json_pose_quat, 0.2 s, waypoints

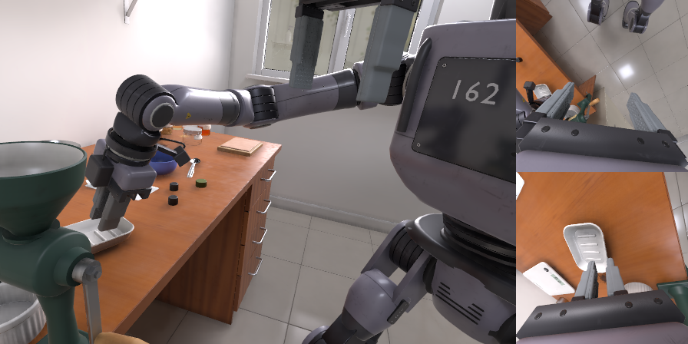R 609 -302 74, 29 -23 -93, -36 87 -33, 19. L 398 -64 327, 0 0 -100, 0 100 0, 94. Camera 616 165 332, -49 -80 -34, -87 49 12
{"right": {"position": [0.609, -0.302, 0.074], "rotation": [0.120, -0.204, 0.961, -0.145], "gripper": 0.019}, "left": {"position": [0.398, -0.064, 0.327], "rotation": [0.000, 0.001, -1.000, 0.000], "gripper": 0.094}}

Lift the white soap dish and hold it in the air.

{"right": {"position": [0.606, -0.303, 0.063], "rotation": [0.120, -0.203, 0.961, -0.144]}}
